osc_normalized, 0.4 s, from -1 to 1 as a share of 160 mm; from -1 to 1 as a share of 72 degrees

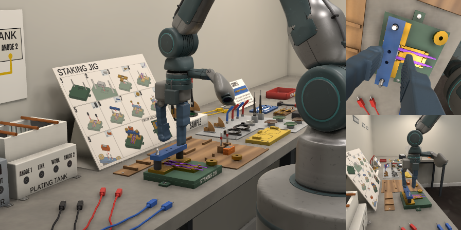R 481 61 89, 0 -1 -100, -91 -42 0, 34. Base. Camera -689 866 454, 81 -55 -21, -56 -83 -1

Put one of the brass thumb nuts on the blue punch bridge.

[-0.237, -0.375, -0.127, -0.004, 0.019, -0.002, 0.25, 0.000, 0.000, 0.000]
